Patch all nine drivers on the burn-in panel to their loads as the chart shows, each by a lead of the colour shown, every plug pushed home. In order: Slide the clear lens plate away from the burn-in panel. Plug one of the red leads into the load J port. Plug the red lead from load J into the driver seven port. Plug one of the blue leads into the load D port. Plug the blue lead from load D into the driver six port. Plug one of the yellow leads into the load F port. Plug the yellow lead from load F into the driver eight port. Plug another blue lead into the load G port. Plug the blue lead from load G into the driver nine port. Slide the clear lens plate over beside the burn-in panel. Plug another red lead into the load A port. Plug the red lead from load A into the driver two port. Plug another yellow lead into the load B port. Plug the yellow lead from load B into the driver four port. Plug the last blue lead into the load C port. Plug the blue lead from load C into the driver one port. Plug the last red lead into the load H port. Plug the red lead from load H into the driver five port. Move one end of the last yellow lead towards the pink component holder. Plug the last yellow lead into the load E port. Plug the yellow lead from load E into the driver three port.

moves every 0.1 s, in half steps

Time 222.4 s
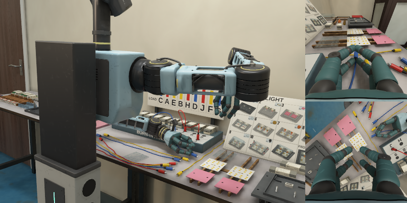C512 R570565512480598493467500594016t519484631i519516631m481516631r481484631e567524441 L544613536571522433431500427000t519502631i519493633m481491632r481507632e431581574

L493464527513516507500
L488434548522530514500
L483410567530542520500e546398580
L480390582537552524500
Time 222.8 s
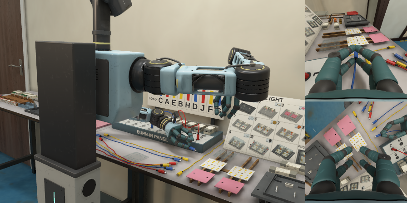C512 R570565512480598493467500594016t519484631i519516631m481516631r481484631e567524441 L542605542560532427422502437000t519502631i519493633m481491632r481507632e434572582

L477384590543556526500m500536474
L479390591547554527500
L478404588554548524500
L480426585561538522500
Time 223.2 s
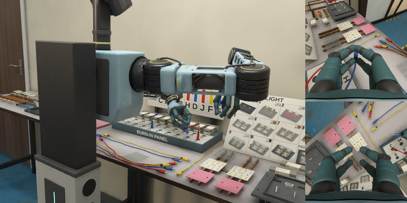C512 R570565512480598493467500594016t519484631i519516631m481516631r481484631e567524441 L539589556532557425407503462000t519502631i519493633m481491631r481507632e444552590

L483446581569532518500
L486462581573526516500
L487472579575524512500
L487476579575524512500
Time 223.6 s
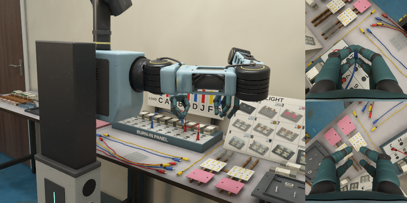C512 R570565512480598493467500594016t519484631i519516631m481516631r481484631e567524441 L536583569516584447402506479000t519502631i519493633m481491631r481507632e451537591

L487478579576524511500e527422487
L486480581576524511500
L484480583576524511500
L484484583573522511500
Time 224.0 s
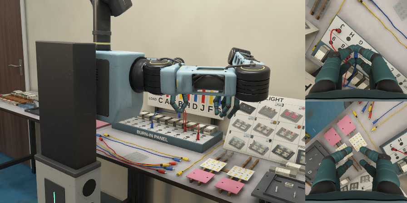C512 R570565512480598493467500594016t519484631i519516631m481516631r481484631e567524441 L535580583506598483400505494000t519502631i519493633m481491631r481507632e454526589

L487492579569522511500m500536474
L492514569556518508500
L497534555541512505500
L503546537
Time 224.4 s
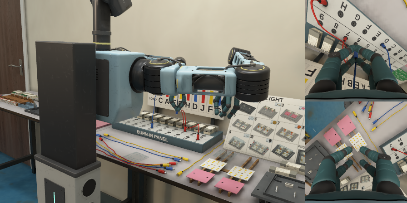C512 R570565512480598493467500594016t519484631i519516631m481516631r481484631e567524441 L533581595501599515400500505000t519502631i519493633m481491631r481507632e456522588

L505546524513504499500
L502532511506502499500
hold
hold
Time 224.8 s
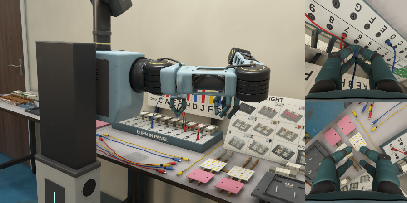C512 R570565512480598493467500594016t519484631i519516631m481516631r481484631e567524441 L534587598501598520400500507000t519502631i519493633m481491631r481507632e457524587

hold
hold
hold
hold
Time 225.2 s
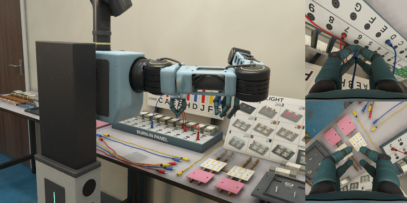C512 R570565512480598493467500594016t519484631i519516631m481516631r481484631e567524441 L534587598501598521400500507000t519502631i519493633m481491631r481507632e457525587

hold
hold
hold
hold
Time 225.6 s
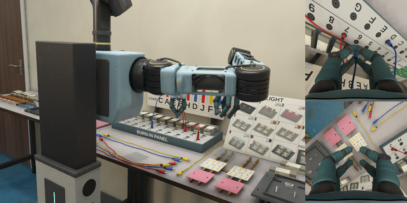C512 R570565512480598493467500594016t519484631i519516631m481516631r481484631e567524441 L534587598501598520400500507000t519502631i519493633m481491631r481507632e457525587

hold
hold
hold
hold
hold
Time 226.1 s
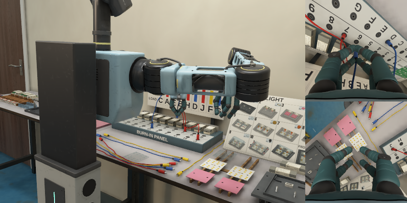C512 R570565512480598493467500594016t519484631i519516631m481516631r481484631e567524441 L534587598501598520400500507000t519502631i519493633m481491631r481507632e457525587

hold
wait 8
L496500492
L496500482497500500500
L494502468
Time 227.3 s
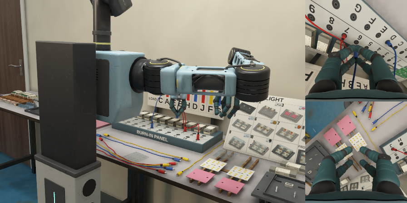C512 R570565512480598493467500594016t519484631i519516631m481516631r481484631e567524441 L534587598501598520400500507000t519502631i519493633m481491631r481507632e457525587

L492504457494500501500
L491514461
L493526475494500501500
L496542499e510518493
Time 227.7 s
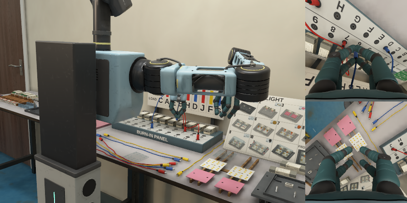C512 R570565512480598493467500594016t519484631i519516631m481516631r481484631e567524441 L534589592501598518400500507000t519502631i519493633m481491631r481507632e457526587

L497552518
L499548529
L499540529
L498528526
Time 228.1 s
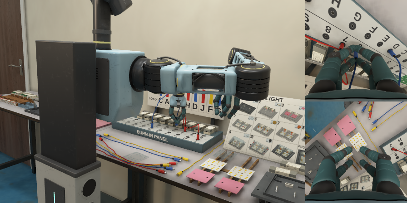C512 R570565512480598493467500594016t519484631i519516631m481516631r481484631e567523441 L534597595500599517400499507000t519502631i519493633m481491631r481507632e458529586

L498520520
L497514515
L497510510
L496508505
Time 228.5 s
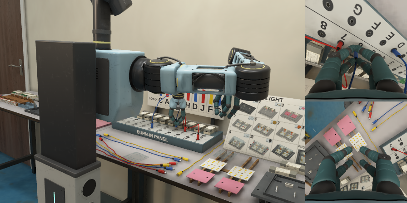C512 R570565512480598493467500594016t519484631i519516631m481516631r481484631e567523441 L534600598500599517400499507000t519502631i519493633m481491631r481507632e458531585

L496506502
L497508500
L497510500
L498512499
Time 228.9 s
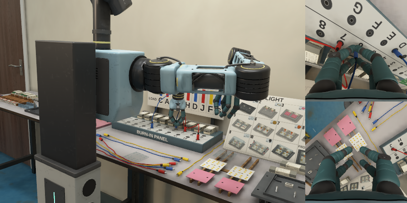C512 R570565512480598493467500594016t519484631i519516631m481516631r481484631e567523441 L534601598501599517400500507000t519502631i519493633m481492631r481507632e458532585

L498512499
hold
hold
L496508499
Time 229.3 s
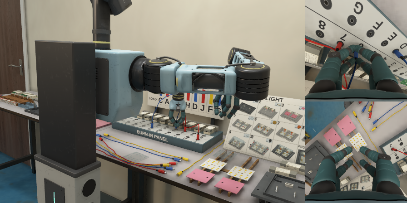C512 R570565512480598493467500594016t519484631i519516631m481516631r481484631e567523441 L534602598501598517400500507000t519502631i519493633m481491631r481507632e458532585

hold
hold
hold
hold
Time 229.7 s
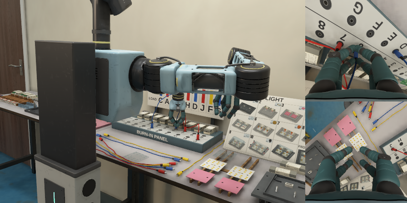C512 R570565512480598493467500594016t519484631i519516631m481516631r481484631e567523441 L534602598501598518400500507000t519502631i519493633m481492631r481507632e458532585

hold
hold
hold
L497510500
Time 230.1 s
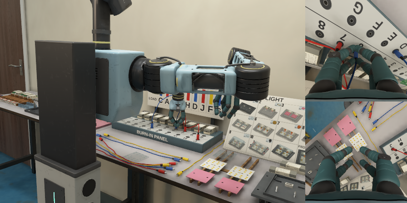C512 R570565512480598493467500594016t519484631i519516631m481516631r481484631e567523441 L534602598501598518400500507000t519502631i519493633m481491631r481507632e458532585

L497512500
L497518500
L496520499
L496522499
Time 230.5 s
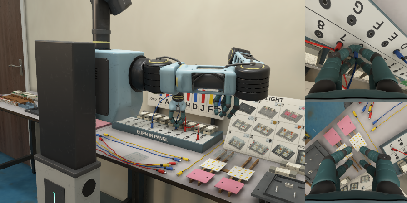C512 R570565512480598493467500594016t519484631i519516631m481516631r481484631e567523441 L534603598501598518400500507000t519502631i519493633m481492631r481507632e458533585

L497522498
hold
hold
L497512500
L497508500
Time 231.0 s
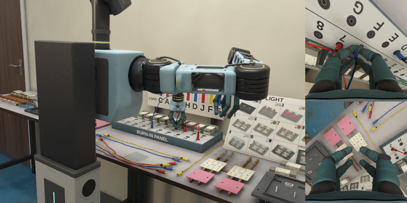C512 R570565512480598493467500594016t519484631i519516631m481516631r481484631e567523442 L534603598501598518400500507000t519502631i519493633m481492631r481507632e459533584

L497504500
L497500500
hold
hold
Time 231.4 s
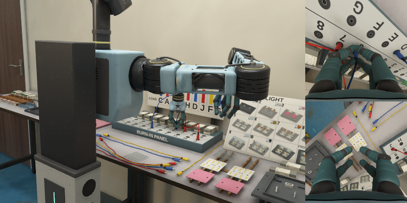C512 R570565512480598493467500594016t519484631i519516631m481516631r481484631e567523441 L534603598501598518400499507000t519502631i519493633m481492631r481507632e458533585

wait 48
Li500539470
Lt500479487i500534476m500531480r500468478
Lt500495495i500516489m500514492r500485491
Lt500510499i500496497m500497499r500504498
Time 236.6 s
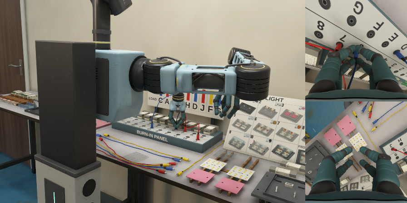C512 R570565512480598493467500594016t519484631i519516631m481516631r481484631e567523441 L534603598501599517400499507000t519505631i519494632m481491631r481508632e458533585

Lt500513500i500490499m500492500r500508499
Li500490500m500492501r500509500
Lm500492501
Li500497500r500503500
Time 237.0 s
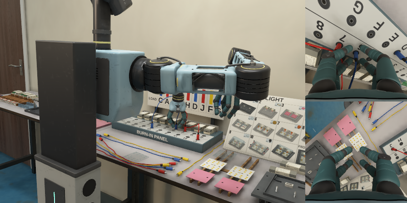C512 R570565512480598493467500594016t519484631i519516631m481516631r481484631e567523441 L534604598501599517400499507015t519516631i519484631m481483631r481517631e458533585

Lm500496500
L496484499m500498500r500499500
L496466499
L496434499m500501500
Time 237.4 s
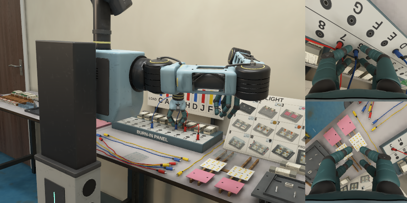C512 R570565512480598493467500594016t519484631i519516631m481516631r481484631e567523441 L534601598501599517400500507016t519516631i519484631m481481631r481516631e458532585

L496402499m500503500
Re500502503 L496382495497498500500e496440505
L495378486493498500500
L487402466478496499500
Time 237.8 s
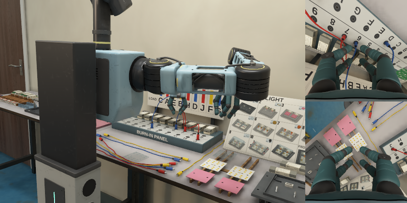C512 R570565512480598493467500594016t519484631i519516631m481516631r481484631e567523441 L534583597501599515400500507016t519516631i519484631m481483631r481516631e457524587

L479436440461494499500t500502500i500498500m500499500r500502500
L471470417444490499500m500498500
L467496399432488498500r500502500
L464510390425486498500e463552530
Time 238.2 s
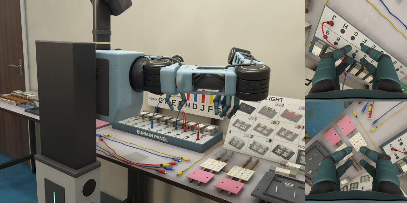C512 R570565512480598493467500594016t519484631i519516631m481516631r481484631e567523441 L530578584502599487400502501020t519518631i519482631m481482631r481518631e452524591

L462518386422486498500e459562529
L461520383420486498500e457572525
L460524385418486497500e452584522
L463528387419484496500
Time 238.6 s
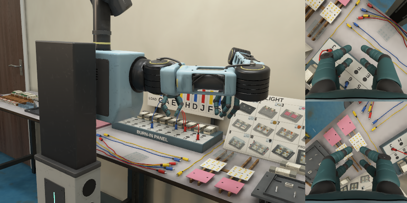C512 R570565512480598493467500594016t519484631i519516631m481516631r481484631e567524441 L525581565506585448400503492020t519518631i519482631m481482631r481518631e445534596

L466532391422482495500
L480540401427474492500
L495550415435464487500
L513564428441454482500
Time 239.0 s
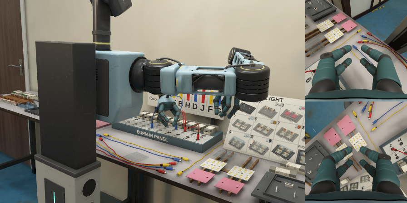C512 R570565512480598493467500594016t519484631i519516631m481516631r481484631e567524441 L523587549520559422403502477020t519518631i519482631m481482631r481518631e436550596

L526572437447446481500
L534580443452442480500
L536582447455442480500e450602444
L532586452463450483500
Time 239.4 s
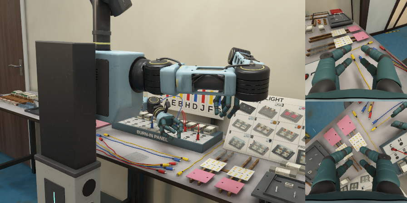C512 R570565512480598493467500594016t519484631i519516631m481516631r481484631e567524441 L529599540548534419414502450020t519519631i519482631m481481631r481518631e427567590

L528586458471462486500
L521578468480476490500
L513564475
L506542485
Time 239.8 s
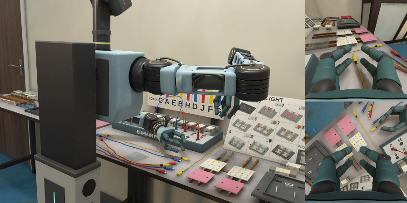C512 R570565512480598493467500594016t519484631i519516631m481516631r481484631e567524441 L533610535560523423421500439020t519519631i519482631m481482631r481518631e426577580

L501522491
hold
hold
hold
hold
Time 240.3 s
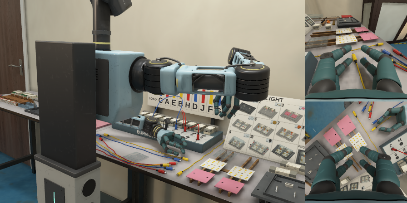C512 R570565512480598493467500594016t519484631i519516631m481516631r481484631e567524441 L533612534560522423421500438020t519519631i519482631m481482631r481518631e426579578

L501508496
L505516494
L507524490
L507528490
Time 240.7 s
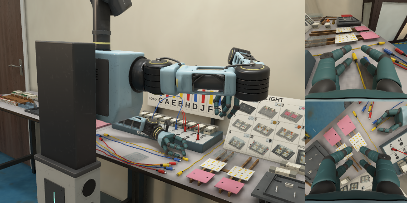C512 R570565512480598493467500594016t519484631i519516631m481516631r481484631e567524441 L534615533560522423421500438020t519519631i519482631m481482631r481518631e427580577

L503528492
L501522496t500494500i500505500m500506500r500495500
hold
Lt500494500i500505500r500494500
